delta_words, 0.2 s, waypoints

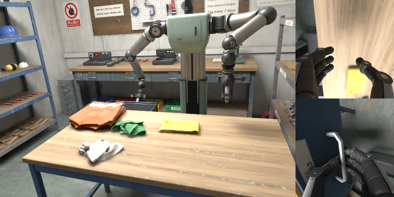R -150 764 1926, -21 79 -58, 27 62 74, 0, tips 0 -11 145, 23 1 144, 0 7 146, -23 1 144. L 426 475 1254, -1 100 0, -33 0 -94, 50, tips 0 35 145, 23 -33 147, 0 -33 147, -23 -33 147. Base. Camera 1449, -3 33 94, 100 8 0

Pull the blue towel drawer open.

R right 1 up 2 open 2t500500498i500504499m500505500r500504499 L near 2 tipaway 0 close 1t500500500i500500500m500500500r500500500 B500500501
